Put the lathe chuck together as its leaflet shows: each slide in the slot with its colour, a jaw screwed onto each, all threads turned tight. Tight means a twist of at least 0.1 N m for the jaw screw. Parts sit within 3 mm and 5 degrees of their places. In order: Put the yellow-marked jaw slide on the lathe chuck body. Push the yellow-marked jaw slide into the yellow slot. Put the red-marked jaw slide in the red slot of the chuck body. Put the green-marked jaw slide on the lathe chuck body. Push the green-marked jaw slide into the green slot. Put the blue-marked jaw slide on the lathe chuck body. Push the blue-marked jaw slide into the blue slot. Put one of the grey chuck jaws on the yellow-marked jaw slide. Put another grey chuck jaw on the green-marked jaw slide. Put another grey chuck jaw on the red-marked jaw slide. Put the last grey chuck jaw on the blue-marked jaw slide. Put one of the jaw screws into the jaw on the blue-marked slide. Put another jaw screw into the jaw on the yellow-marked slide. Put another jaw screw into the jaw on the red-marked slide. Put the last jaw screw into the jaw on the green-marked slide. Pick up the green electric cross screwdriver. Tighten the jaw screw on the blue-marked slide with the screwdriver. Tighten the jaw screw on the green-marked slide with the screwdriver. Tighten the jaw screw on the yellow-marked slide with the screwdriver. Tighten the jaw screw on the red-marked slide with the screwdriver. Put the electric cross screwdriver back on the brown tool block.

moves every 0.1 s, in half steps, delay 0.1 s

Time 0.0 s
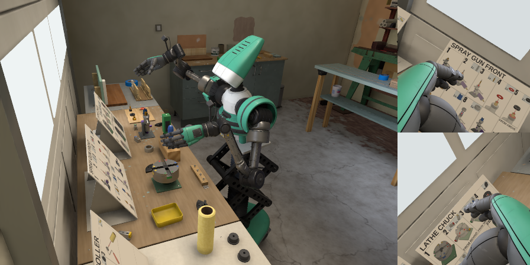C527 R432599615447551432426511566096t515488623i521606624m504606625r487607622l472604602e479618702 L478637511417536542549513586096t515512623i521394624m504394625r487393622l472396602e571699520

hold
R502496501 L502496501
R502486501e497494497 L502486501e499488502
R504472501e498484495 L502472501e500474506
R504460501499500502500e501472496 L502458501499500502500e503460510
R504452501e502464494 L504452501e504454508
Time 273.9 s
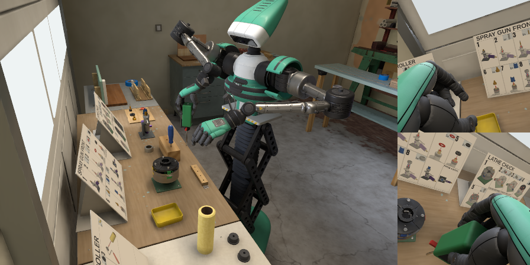C527 R493625541500600501400500507036t516521624i520571626m504571625r488571622l472567609e483549612 L505630480456588515579531553013t515473624i515433626m507457574r490459566l478461560e631590487

R473496463498434499500
R469498466498436499500
R469500468498438499500
R468500470498438499500
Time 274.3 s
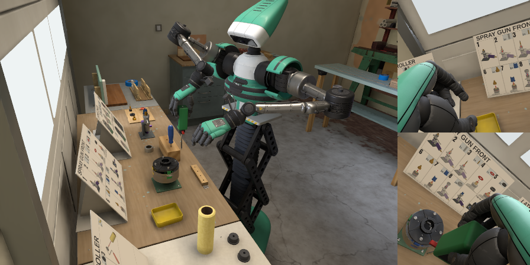C527 R488625533500600501408500461036t516521624i520571626m504571625r488571622l472567609e478552618 L506630480456588515579531553013t515473624i515433626m507457574r490459566l478461560e631590487

R471502473498444499500
R476504477498454499500
R484512484498468499500
R489516490498480499500e494510506
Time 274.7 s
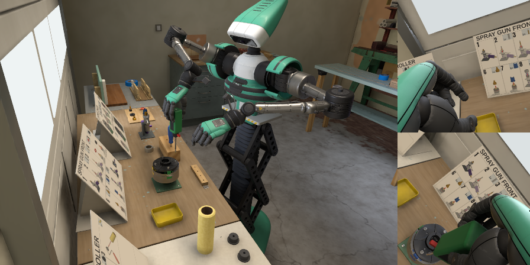C527 R482626527500600501430500428036t516521624i520571626m504571625r488571622l472567609e474557624 L505630480456588515579531553013t515473624i515433626m507457574r490459566l478461560e631590487

R495512496
R498502499
hold
hold
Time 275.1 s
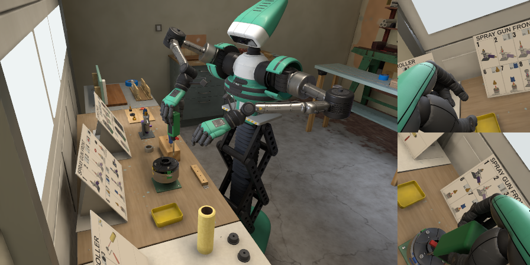C527 R481629526500600500437500422036t516521624i520571626m504571625r488571622l472567609e473558625 L505630480456588515579531553013t515473624i515433626m507457574r490459566l478461560e631590487

R504502501
R510512501
R511522500
R507524498
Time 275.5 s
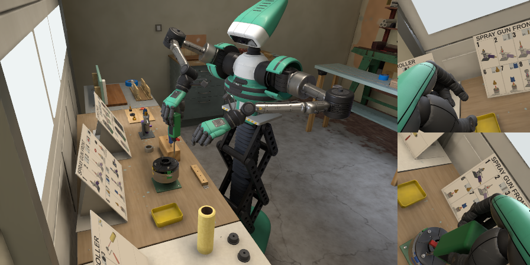C527 R482631526500600500437500422036t516521624i520571626m504571625r488571622l472567609e473559624 L505630480456588515579531553013t515473624i515433626m507457574r490459566l478461560e631590487

R502520501
R499518502
R499516502
hold
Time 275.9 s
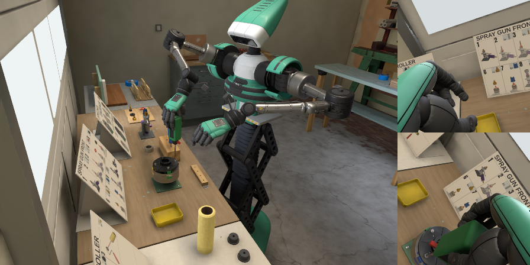C527 R483634525500600499437500422036t516521624i520571626m504571625r488571622l472567609e472560623 L506629480456588515579531553013t515473624i515433626m507457574r490459566l478461560e631590487

R499514502
R497512501
hold
Rt500537487i500479494r500494498
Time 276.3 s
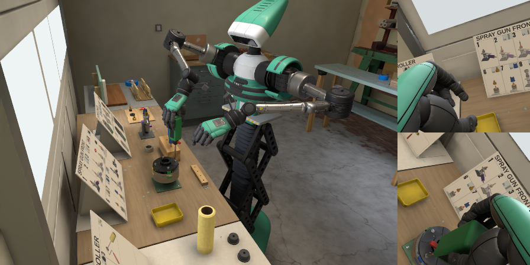C527 R483634525500600499437500422036t515521624i520571625m504571625r488571622l472567609e472560623 L506630480456588515579531553013t515473624i515433626m507457574r490459566l478461560e631590487

R499510502
hold
hold
hold
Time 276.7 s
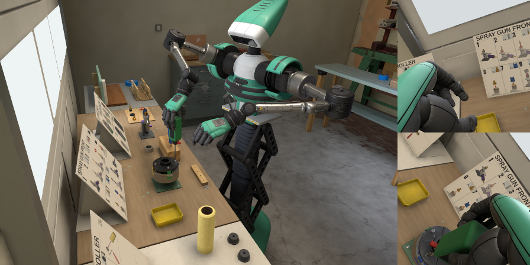C527 R483634525500600500437500422036t515521624i521571626m504571625r487571621l472567609e472560623 L506629481456588515579531553013t515473624i515433626m507457574r490459566l478461560e631590487

hold
hold
R497510503
hold
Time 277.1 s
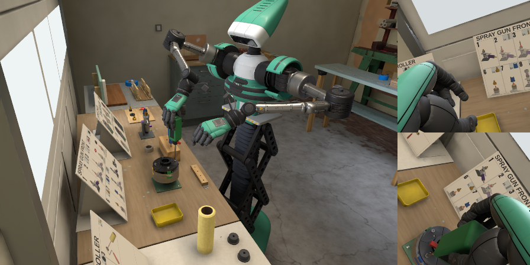C527 R483634525500600500437500422036t515521624i521571626m504571625r487571621l472567609e472560623 L506629480456588515579531553013t515473624i515433626m507457574r490459566l478461560e631590487

hold
hold
hold
R499510502
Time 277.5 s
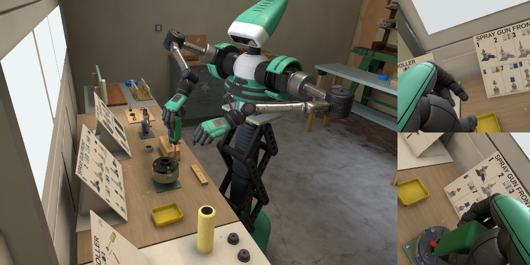C527 R483635526500600500437500422036t515521624i521571626m504571625r487571621l472567609e472561623 L506629480456588515579531553013t515473624i515433626m507457574r490459566l478461560e631590487

hold
hold
hold
R497510501
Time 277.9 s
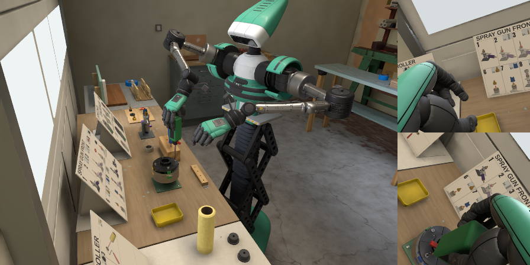C527 R483635526500600500437500422036t515521624i521571626m504571625r487571621l472567609e472561623 L506629480456588515579531553013t515473624i515433626m507457574r490459566l478461560e631590487

R497510501500502500500
hold
R499510502t502537487m500488496r501494499
hold
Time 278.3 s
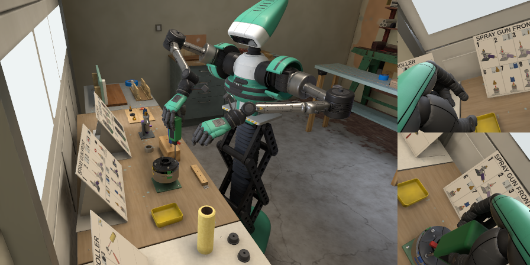C527 R483635526500600499437500423036t515521624i521571626m504571625r487571621l472567609e472561623 L506629480456588515579531553013t515473624i515433626m507457574r490459566l478461560e631590487

hold
R499512502
hold
R497510501
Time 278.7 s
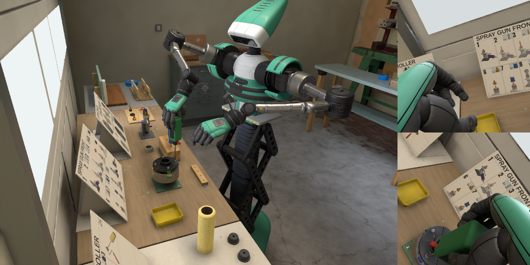C527 R483635525500600499436499423036t515521624i521571626m504571625r488571622l472567609e472561623 L506629480456588515579531553013t515473624i515433626m507457574r490459566l478461560e631590487

R497510501
hold
hold
hold
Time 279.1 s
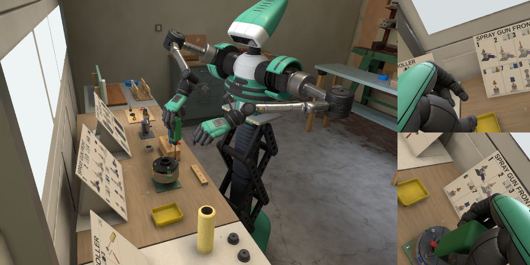C527 R483635525500600499437500423036t515521624i521571626m504571625r488571622l472567609e472561623 L506629480456588515579531553013t515473624i515433626m507457574r490459566l478461560e631590487

hold
R499510502
hold
hold
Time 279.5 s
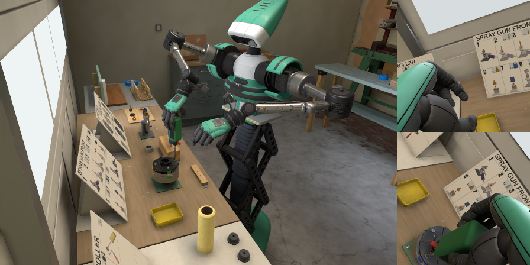C527 R483635525500600499436500423036t515521624i521571626m504571625r488571622l472567609e472561623 L506629480456588515579531553013t515473624i515433626m507457574r490459566l478461560e631590487

R497510501
R497510501502502501500
hold
hold
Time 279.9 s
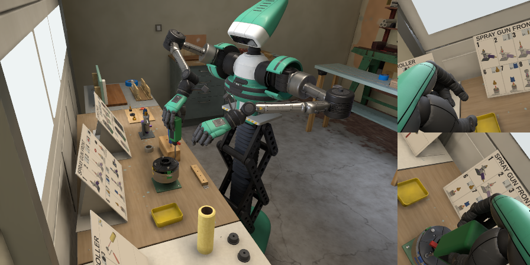C527 R483635525500600500436500423036t515521624i521571626m504571625r488571622l472567609e472561622 L506629481456588515579531553013t515473624i515433626m507457574r490459566l478461560e631590487

hold
hold
R499510504
hold
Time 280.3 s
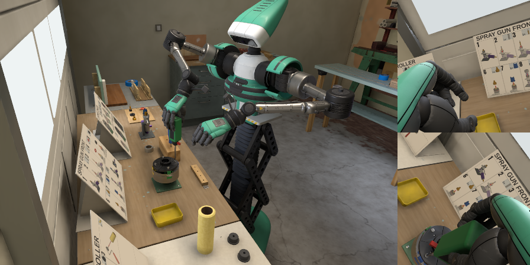C527 R483635525500600500436500423036t515521624i521571626m504571625r488571622l472567609e472561622 L506629480456588515579531553013t515473624i515433626m507457574r490459566l478461560e631590487

R497510501
R497510501
hold
hold
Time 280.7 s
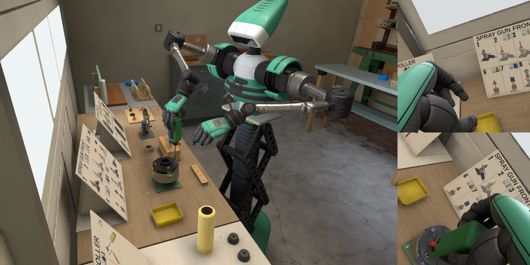C527 R483636525500600500436500423036t515520624i521571626m504571625r488571622l472567609e472561622 L506629480456588515579531553013t515473624i515433626m507457574r490459566l478461560e631590487

R497510501
R497510501500502500500
Rt504538487i499480494m501488495r500493498
hold
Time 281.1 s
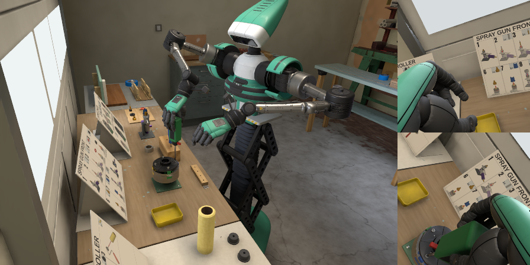C527 R483636525500600499436499423036t512520624i521570625m504571625r488573622l472567609e472561622 L506629480456588515579531553013t515473624i515433626m507457574r490459566l478461560e631590487

Rt508538487i499482495r500493498
hold
Rt514539487r500492498
hold
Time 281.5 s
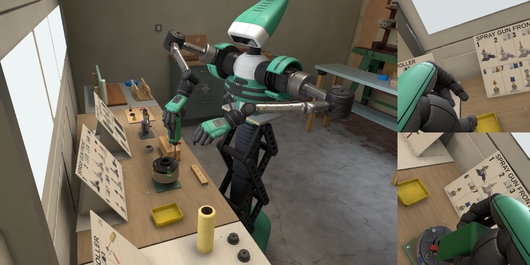C527 R483636525500600499437500422035t506520623i521568625m505572625r488576622l472567609e472561622 L506629480456588515579531553013t515473624i515433626m507457574r490459566l478461560e631590487

Rt519539487i499485496
Rt521539486r500491498
R495512502
Rt523540486m498486495
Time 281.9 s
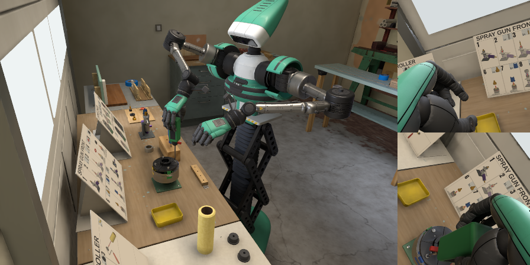C527 R483636525500600499438499422035t505520623i522568625m506573625r487577622l472567609e472561623 L506629480456588515579531553013t515473624i515433626m507457574r490459566l478461560e631590487

R497510503
Rt524540485i498485495
hold
hold
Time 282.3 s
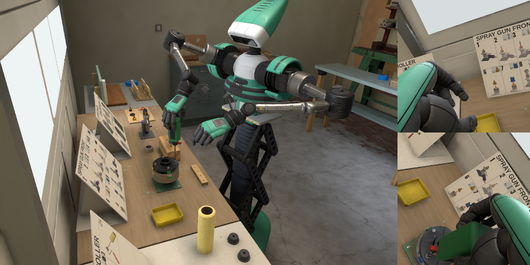C527 R483636525500600499438500422036t507520624i522568625m505573625r487576622l472567609e472561623 L506629480456588515579531553013t515473624i515433626m507457574r490459566l478461560e631590487

hold
R497498503500498500500
R497488503500488500500
R497484503500484500500
